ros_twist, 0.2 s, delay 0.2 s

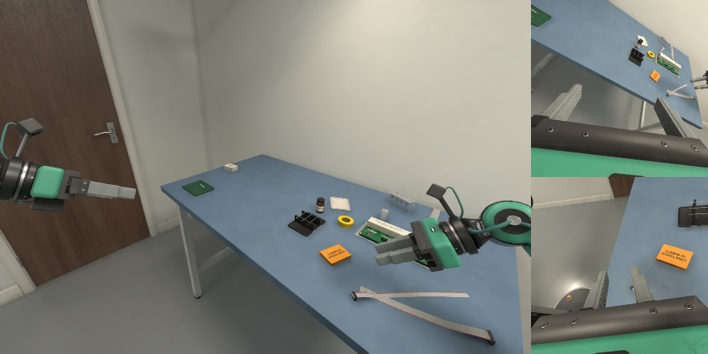R 570 -67 162, -2 81 -58, 99 -6 -12, 34. L 391 464 295, 78 -35 -51, -23 -93 30, 110. Base. Camera 140 35 508, 85 34 -41, 37 -93 0

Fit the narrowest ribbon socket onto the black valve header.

right_twist: {linear: {x: 0.038, y: -0.032, z: -0.102}, angular: {x: -0.06, y: -0.17, z: 0.64}}
right_gripper: {position: 0.034}
left_twist: {linear: {x: 0.000, y: 0.000, z: 0.000}, angular: {x: 0.00, y: 0.00, z: 0.00}}
left_gripper: {position: 0.110}
cmd_vel: {linear: {x: 0.000, y: 0.000}, angular: {z: 0.00}}
